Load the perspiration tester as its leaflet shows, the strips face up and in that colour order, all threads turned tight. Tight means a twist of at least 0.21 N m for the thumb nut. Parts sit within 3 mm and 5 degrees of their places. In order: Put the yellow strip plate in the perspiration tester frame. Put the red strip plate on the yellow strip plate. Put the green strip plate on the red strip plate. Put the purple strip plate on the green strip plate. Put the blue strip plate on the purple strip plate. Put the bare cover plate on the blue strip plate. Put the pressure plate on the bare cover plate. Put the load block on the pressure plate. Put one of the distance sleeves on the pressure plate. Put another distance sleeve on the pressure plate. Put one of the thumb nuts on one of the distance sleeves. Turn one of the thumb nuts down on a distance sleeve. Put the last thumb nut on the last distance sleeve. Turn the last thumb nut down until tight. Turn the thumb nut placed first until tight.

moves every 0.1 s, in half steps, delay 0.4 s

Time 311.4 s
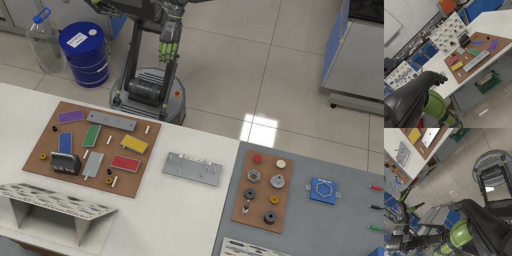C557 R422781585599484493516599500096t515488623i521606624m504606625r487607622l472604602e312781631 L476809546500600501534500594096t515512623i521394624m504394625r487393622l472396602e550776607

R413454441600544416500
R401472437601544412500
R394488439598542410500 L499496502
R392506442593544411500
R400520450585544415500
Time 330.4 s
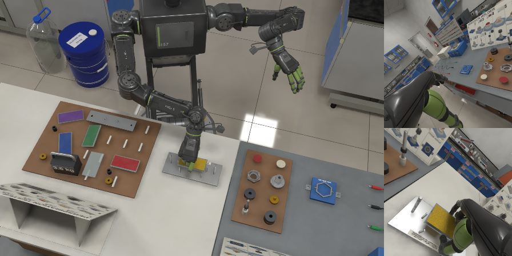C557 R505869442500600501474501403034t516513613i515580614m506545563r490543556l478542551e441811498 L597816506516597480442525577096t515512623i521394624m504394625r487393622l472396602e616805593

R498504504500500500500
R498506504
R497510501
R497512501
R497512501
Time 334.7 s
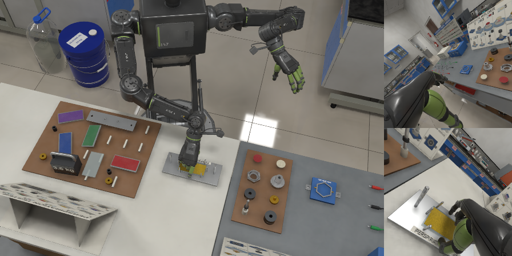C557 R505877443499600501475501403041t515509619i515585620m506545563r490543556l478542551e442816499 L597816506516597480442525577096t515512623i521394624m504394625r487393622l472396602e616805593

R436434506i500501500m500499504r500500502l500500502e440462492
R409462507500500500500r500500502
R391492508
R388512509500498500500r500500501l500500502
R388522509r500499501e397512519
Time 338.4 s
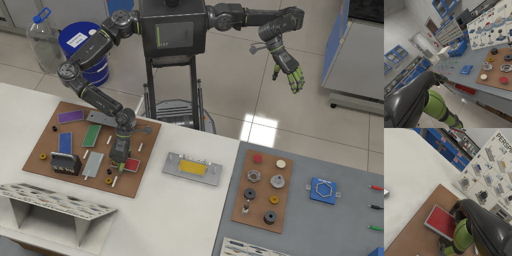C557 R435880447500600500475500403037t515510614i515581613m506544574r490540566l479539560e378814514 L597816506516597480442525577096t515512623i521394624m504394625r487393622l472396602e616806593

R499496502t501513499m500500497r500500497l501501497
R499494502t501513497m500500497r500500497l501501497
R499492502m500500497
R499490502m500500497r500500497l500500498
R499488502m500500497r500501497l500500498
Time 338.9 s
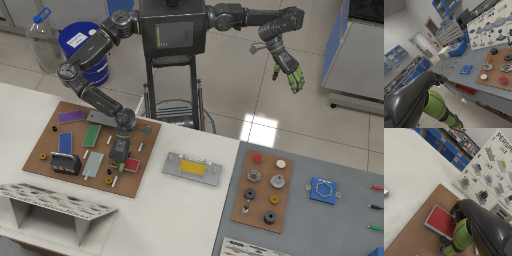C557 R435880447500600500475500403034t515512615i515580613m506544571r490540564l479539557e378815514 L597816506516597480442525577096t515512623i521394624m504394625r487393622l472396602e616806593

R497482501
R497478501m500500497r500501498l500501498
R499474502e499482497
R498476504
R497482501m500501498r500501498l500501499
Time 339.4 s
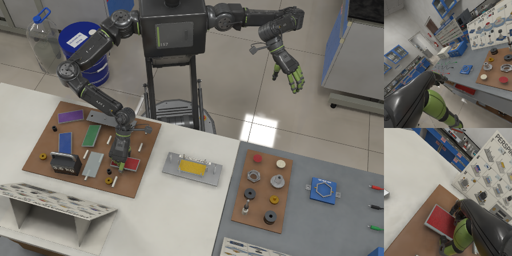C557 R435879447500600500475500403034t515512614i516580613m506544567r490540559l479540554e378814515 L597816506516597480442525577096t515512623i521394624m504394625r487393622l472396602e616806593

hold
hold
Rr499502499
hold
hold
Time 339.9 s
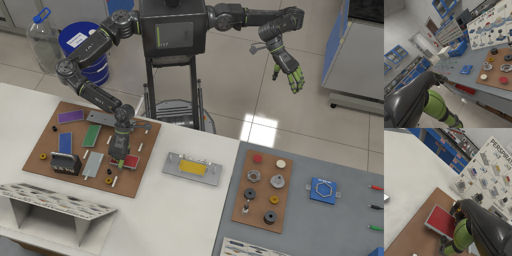C557 R435874447500600500475500403034t515512614i516580613m506544563r490541557l478541552e377811515 L597816506516597480442525577096t515512623i521394624m504394625r487393622l472396602e616806593

R501484503t502518497i502483495
R504466502t502520496i502482494
R520442500
R542430499499500502500
R573440498
R596462496e573484450
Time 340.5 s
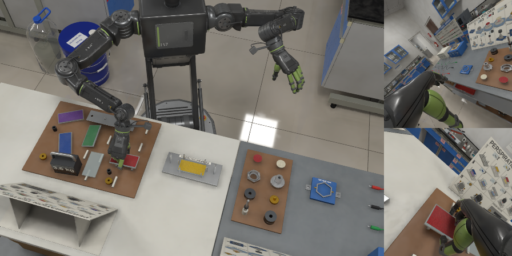C557 R435872446500600500475500403034t515512614i516579612m506545562r489543556l478542551e378811514 L597816506516597480442525577096t515512623i521394624m504394625r487393622l472396602e616806593

R605476495500502500500e581488451
R606478493e591490454
R608480494
R607482496
R605478495
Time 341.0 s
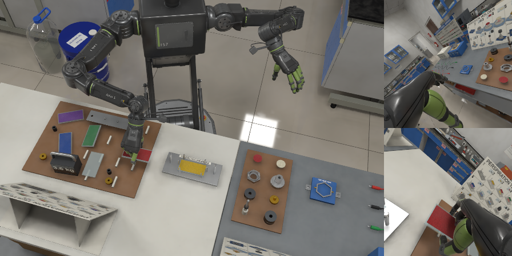C557 R452858446499600500475499403034t515512613i515579612m506545562r489543556l478542551e387806507 L597816506516597480442525577096t515512623i521394624m504394625r487393622l472396602e616805593

R605480495500502500500
R603488496e607488487
R598500496
R581522495
R563546498498502499500
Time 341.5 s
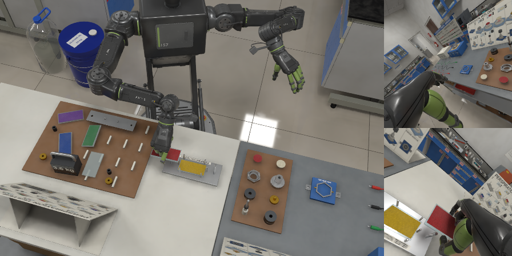C557 R482854444499600500474499403034t515512613i515579612m506545562r489543556l478542551e413804497 L597816506516597480442525577096t515512623i521394624m504394625r487393622l472396602e616805593

R538562499
R517564501
R504550500
R499532502
R497514501
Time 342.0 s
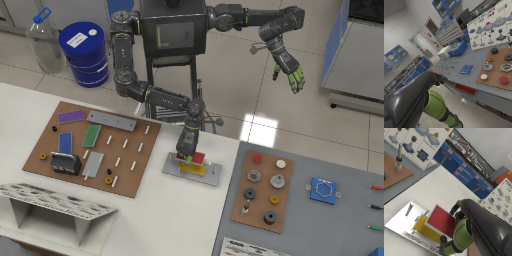C557 R504860443499600500473499404034t515512613i515579612m506545562r489543556l478542551e438806497 L597816506516597480442525577096t515512623i521394624m504394625r487393622l472396602e616805593

hold
hold
hold
hold
R497496503
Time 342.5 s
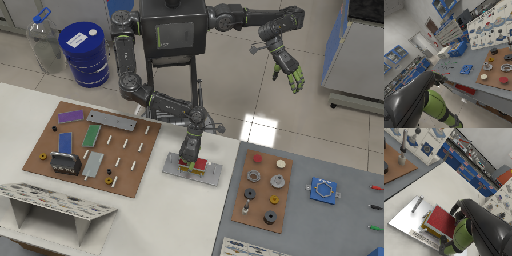C557 R506870443499600499473499404034t515512613i515579612m506545562r489543556l478542551e442813498 L597816506516597480442525577096t515512623i521394624m504394625r487393622l472396602e616805593

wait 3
R497500501
R496502500
R496502500
R496502500
R497506501
R499510502
R499512502
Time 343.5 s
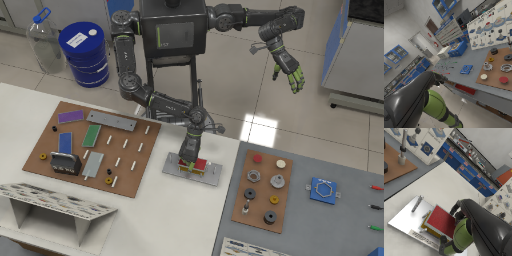C557 R506870443499600499473499404034t515512613i515579612m506545562r489543556l478542551e441813498 L597816506516597480442525577096t515512623i521394624m504394625r487393622l472396602e616805593

R498512504
R498510504e508500501
hold
R497500501
hold
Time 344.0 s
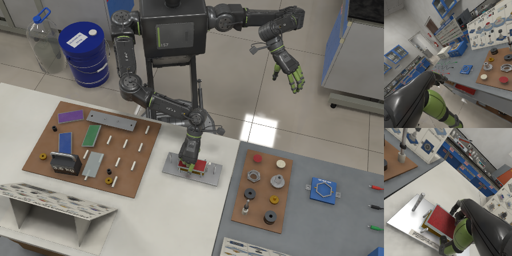C557 R506873442499600499473499404034t515512613i515579612m506545562r489543556l478542551e442814498 L597816506516597480442525577096t515512623i521394624m504394625r487393622l472396602e616805593

hold
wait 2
R497502501
R497508501
R499518502
R499522502
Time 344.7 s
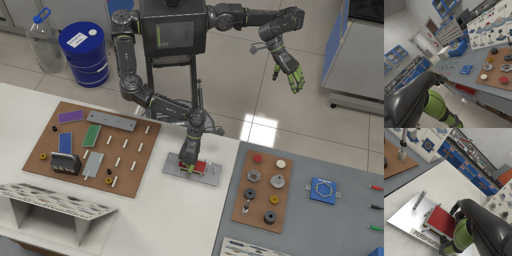C557 R506875443499600499473499404034t515512613i515579612m506545562r489543556l478542551e442814498 L597816506516597480442525577096t515512623i521394624m504394625r487393622l472396602e616806593

R497520503
R497512503
R497504501
hold
hold
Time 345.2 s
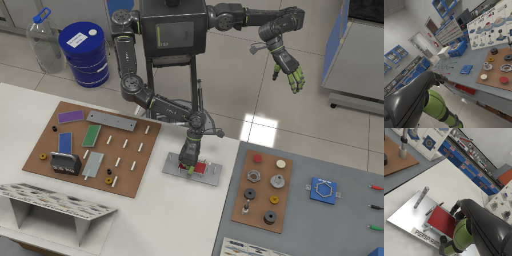C557 R506878443499600499473499404034t515512613i515579612m506545562r489543556l478542551e443817499 L597816506516597480442525577096t515512623i521394624m504394625r487393622l472396602e616805593

Rt502515498i502487497
R497502501499500502500t501505500i501495499
Rt500499502i500501502
Rt500497505i500503506
Rt500497506
Rt500497505
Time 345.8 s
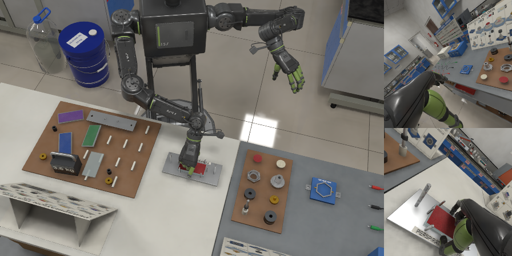C557 R506880443499600499473499404034t515512613i515579612m506545562r489543556l478542551e443817499 L597816506516597480442525577096t515512623i521394624m504394625r487393622l472396602e616805593

Rt499497503i500500501
Rt499497502
Rt500496502
Rt501496502
R494510504t502495502
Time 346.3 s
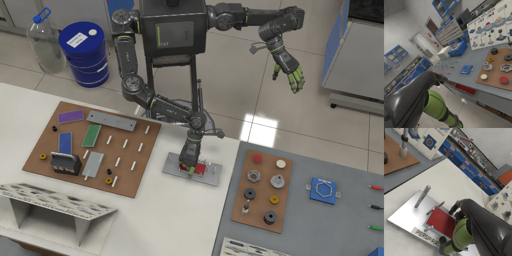C557 R506879442499600499473499404037t515511617i515583618m506545562r489543556l478542551e443817499 L597816506516597480442525577096t515512623i521394624m504394625r487393622l472396602e616805593

hold
R496508505
R498506505t501496501
R498504505
R498498505
R498492504t501496500
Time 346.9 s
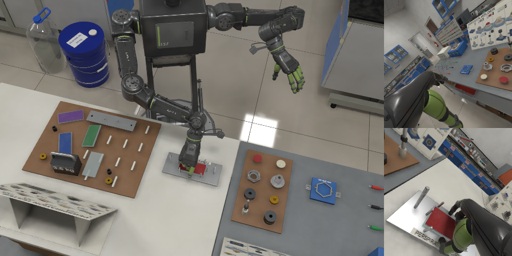C557 R506878442499600500473499404039t515509619i515583618m506545562r489543556l478542551e443817499 L597816506516597480442525577096t515512623i521394624m504394625r487393622l472396602e616805593

R497478503498496499500t500497500
R494460504498492499500t500500499i500501501m500499503r500499502l500499501
R486434507496482500500t499502499i499502501m500499507r501496503l500500503e461464489
R474418510496474500500i500502500m500498507r500499505l500499503e438450487
R452426520496468500500t500502499m500499507r500499503l501498506
R433446527494464499500t500501499m500500505r500501505
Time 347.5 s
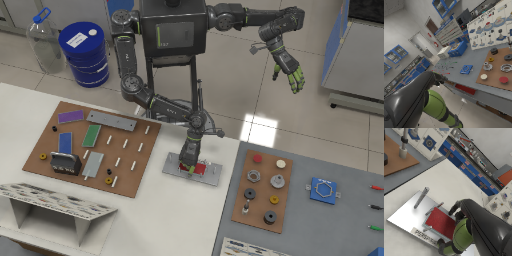C557 R506876443499600499474499403043t516505619i515582618m506545562r489543556l478542551e442816499 L597816506516597480442525577096t515512623i521394624m504394625r487393622l472396602e616805593

R417468533495462498500i500501500m500501504r500499505l500500503
R407488535495462498500r500499505l501500502
R401498539495462498500r500500502e366498538
R399502540495462498500r500500501e369496552
R399502538496464498500l500500501
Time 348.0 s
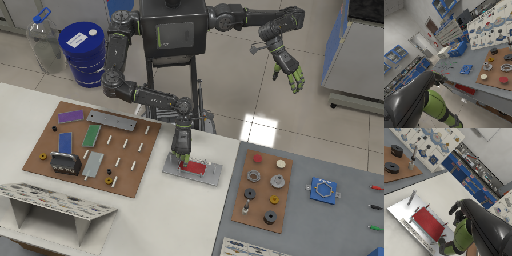C557 R496860446499600494498494400040t515508618i515585619m506543572r490541561l478539557e422806496 L597816506515597480442525577096t515512623i521394624m504394625r487393622l472396602e616805593

R399504538496464498500
R399506540495462496500
R399502540495462496500
R397504539497462497500
R400504536497462497500
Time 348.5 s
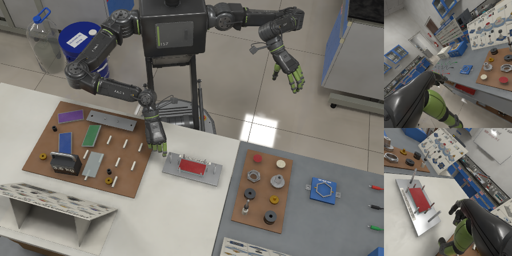C557 R471858455504599489532488406041t515508618i515585619m506544574r490540566l479539559e387805507 L597816506515597480442525577096t515512623i521394624m504394625r487393622l472396602e616806593

R405502534497466497500
R412502530497468497500
R416502530497468497500
R419502529497470497500
R418502531498468495500
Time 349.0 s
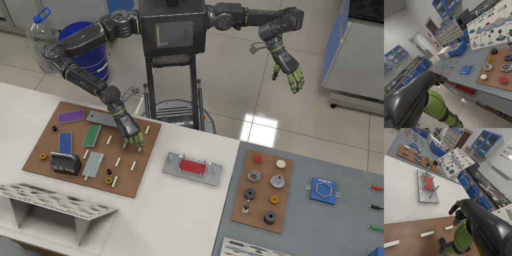C557 R444860465511599488562484423041t515508618i515585619m506544574r490540566l479539560e361804532 L597816506516597480442525577096t515512623i521394624m504394625r487393622l472396602e616806593

R411504532498466495500
R405502534496462494500
R402502537496460494500
R405504536496460494500
R413514533498462495500
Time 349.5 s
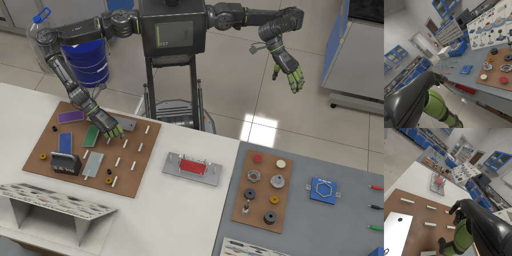C557 R421861472518598490580479444041t515508618i515585619m506544574r490540566l479539560e352803551 L597816506516597480442525577096t515512623i521394624m504394625r487393622l472396602e616806593

R427526526498466495500
R458530516499476497500
R486528507501486498500
R499516502
hold
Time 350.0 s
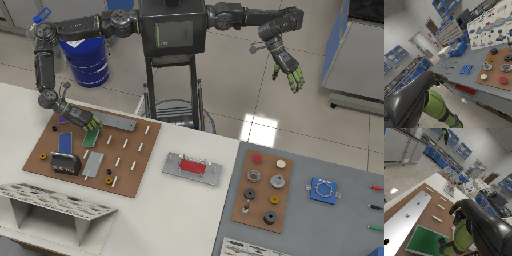C557 R396863481527596494593472474041t515508618i515585619m506544574r490540566l479539560e350803558 L597816506516597480442526577096t515512623i521394624m504394625r487393622l472396602e616806593

hold
hold
hold
hold
hold
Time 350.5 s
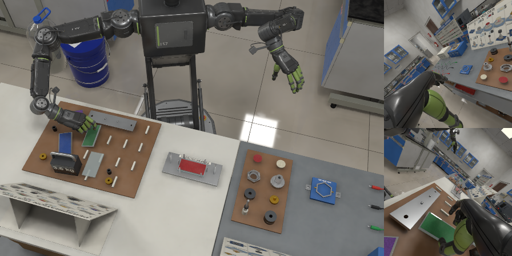C557 R390868483530595497594470485041t515508618i515585619m506544574r490540566l479539560e351804554 L597816506516597480442525577096t515512623i521394624m504394625r487393622l472396602e616806593

R502498501
R503498499
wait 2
R501500503
R504506502499500502500
R508516501499500506500
R513528501499502508500
R513538501498504510500
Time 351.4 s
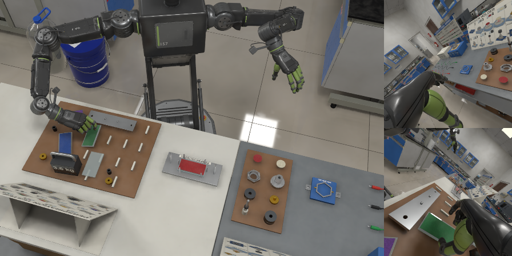C557 R391868483529596497594470485041t515508618i515585619m506544574r490540566l479539560e351805554 L597816506516597480442526577096t515512623i521394624m504394625r487393622l472396602e616806593

R513536501
R509528500498500504500
R504518500
R502510501
R502508501
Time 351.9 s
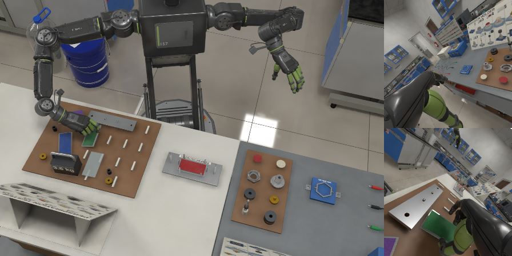C557 R393874483524597496596475484041t515508618i515585619m506544574r490540566l479539560e351805554 L597816506516597480442526577096t515512623i521394624m504394625r487393622l472396602e616806593

hold
Rt500499501
Rt500498501
Rt500501498i500496493
R502510501t500504493
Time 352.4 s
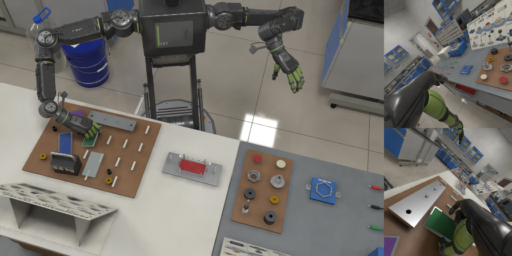C557 R394878483522597495596477484040t515509617i515585619m506544574r490540566l479539560e352806552 L597816506516597480442526577096t515512623i521394624m504394625r487393622l472396602e616806593

R502512501t500504492i500496492
R502508501t501504493i501496494
R502504501t500501502i500498501
Rt499503503i500496502m500500499r500500499l500500499
Rm500500497r500500497l501500497
Rt500505499i501495498
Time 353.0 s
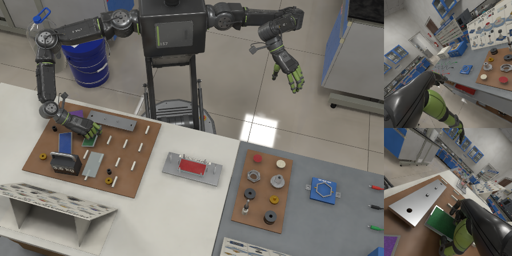C557 R394880482522597495596477484035t515512611i515581611m506544574r490540566l479539560e352807552 L597816506516597480442525577096t515512623i521394624m504394625r487393622l472396602e616806593

R500502500t501506499i501494498m500500497r500500497l501500497
R500500500m500500497r500500497l500500498
R499494502t500507499i501493498m500500497l500500498
R499492502m500500497r500500497l500501498
R502488501
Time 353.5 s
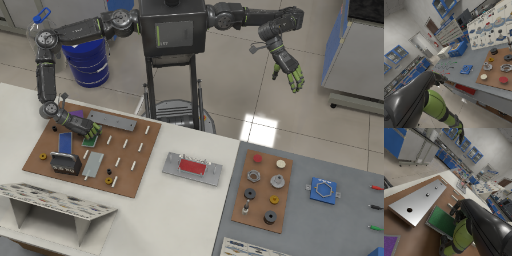C557 R394880483523597495596477484033t515513612i515580611m506544572r490540564l479539557e352807552 L597816506516597480442526577096t515512623i521394624m504394625r487393622l472396602e616806593

R502482501m500500497r500501497l501501498
R499478502
R499474502m500500497r500501498l500501498
R502472501
R502480501
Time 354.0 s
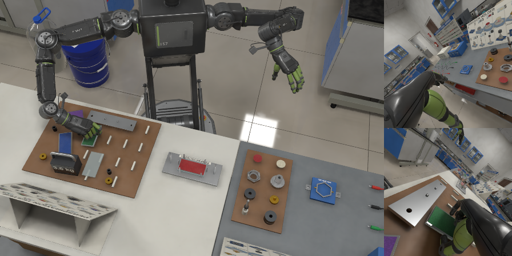C557 R394879482523597495596477484033t515513611i515580611m506544567r490540560l479540554e352806552 L597816506516597480442525577096t515512623i521394624m504394625r487393622l472396602e616806593

Rm500501499r499501499l500501499
hold
hold
Rr500502499
hold
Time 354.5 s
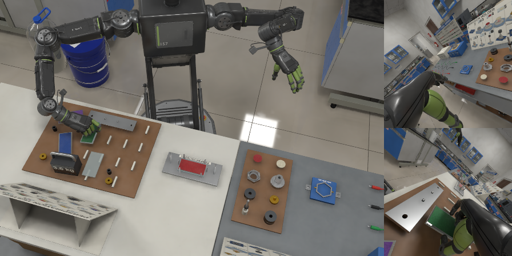C557 R394874482523597495596477484033t515513611i515580611m506544564r490541557l478541552e351805554 L597816506516597480442526577096t515512623i521394624m504394625r487393622l472396602e616806593

hold
R502482501500504500500
R512466499500510500500
R541458488500522500500
R570462477501532503500
R590470471503536503500
R598476468501538503500
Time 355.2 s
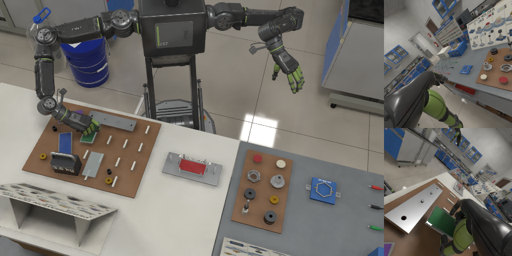C557 R394871482523597495596477482033t515513611i515580611m506545563r490543556l478542551e351805554 L597816506516597480442525577096t515512623i521394624m504394625r487393622l472396602e616806593

R596482467502538501500
R591482469502536501500
R588482470500534500500
R588482472500532500500e523498440
R588484472502532501500e528500434
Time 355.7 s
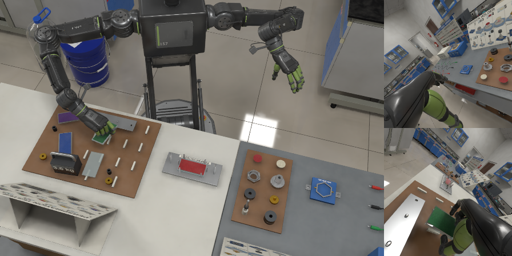C557 R415864475518598490587480454033t515513611i516580610m506545563r490543556l478542551e351804554 L597816506516597480442525577096t515512623i521394624m504394625r487393622l472396602e616806593

R588482470502534501500e538510425
R594482468502538501500e551524416
R595480464500540500500e563520410
R598480463500540500500
R598480463502540501500
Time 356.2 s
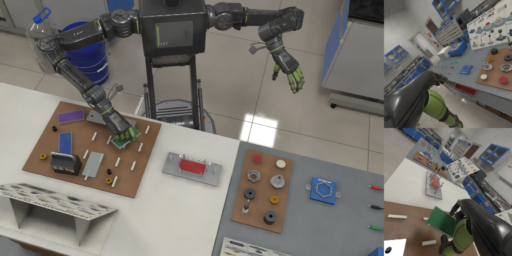C557 R439860467513598487570482431033t515513611i516580610m506545563r490543556l478542551e357805540 L597816506516597480442525577096t515512623i521394624m504394625r487393622l472396602e616806593

R597480465502540501500
R599480466502538501500
R599480466502538501500
R597482465502538501500e628492440
R596484467502538501500e636488452
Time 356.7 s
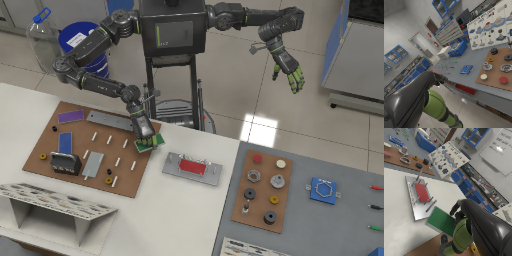C557 R465855458508599486541484410033t515513611i516580610m506545563r490543556l478542551e375809516 L597816506516597480442525577096t515512623i521394624m504394625r487393622l472396602e616806593

R591490469502538501500e636492467
R583504472503538499500e629500482
R572528473503538499500
R553550480502534501500
R529564489500528500500
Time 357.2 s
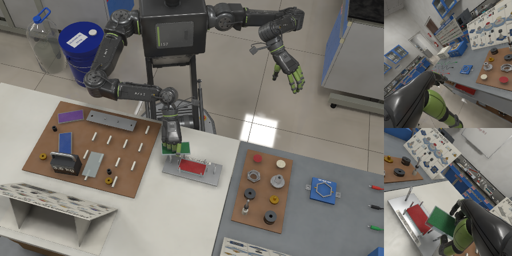C557 R492851448502599486508486401033t515513611i516580610m506545563r490543556l478542551e409809499 L597816506516597480442525577096t515512623i521394624m504394625r487393622l472396602e616806593

R511566496500520500500
R502550501500512500500
R499528502498508499500
R497510501
hold
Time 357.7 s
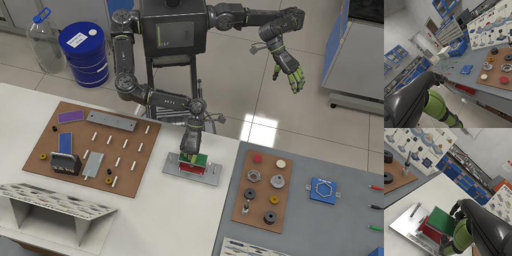C557 R507862443498599489478488403033t515513611i516580610m506545563r490543556l478542551e438813498 L597816506516597480442525577096t515512623i521394624m504394625r487393622l472396602e616806593

hold
hold
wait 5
R497498503
R495498502
hold
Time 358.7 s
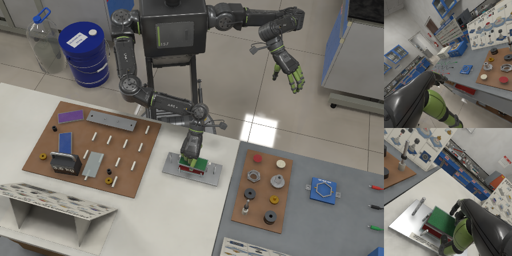C557 R507868443498599488473488404033t515513611i516580610m506545563r490543556l478542551e442818499 L597816506516597480442525577096t515512623i521394624m504394625r487393622l472396602e616806593

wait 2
R496500505500498496500
R494502504500498491500
R492504503
R497504503
R499508502
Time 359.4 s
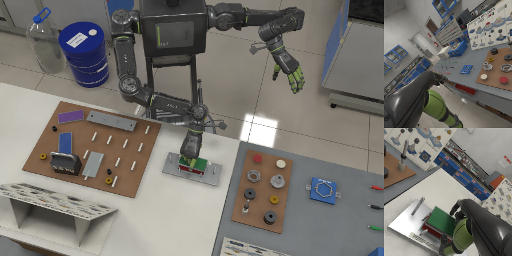C557 R507868443498599488473488404033t515513611i516580610m506545563r490543556l478542551e441818499 L597816506516597480442525577096t515512623i521394624m504394625r487393622l472396602e616806593

R499510502
R497512501
R497512503
R497508503e502498501
R497504501
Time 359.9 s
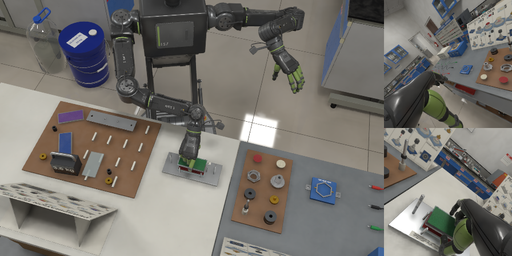C557 R506871443501599488474489404033t515513611i516580610m506545563r490543556l478542551e439819499 L597816506516597480442525577096t515512623i521394624m504394625r487393622l472396602e616806593

hold
hold
R498498504
hold
hold
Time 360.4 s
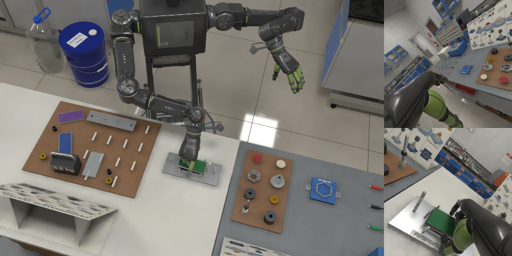C557 R506873443501599488474489404033t515514611i516580610m506545563r490543556l478542551e439820499 L597816506516597480442525577096t515512623i521394624m504394625r487393622l472396602e616806593

hold
R499496502
R501496503499500497500
R500496504496500494500
R500496504495500491500
R498496504495498487500
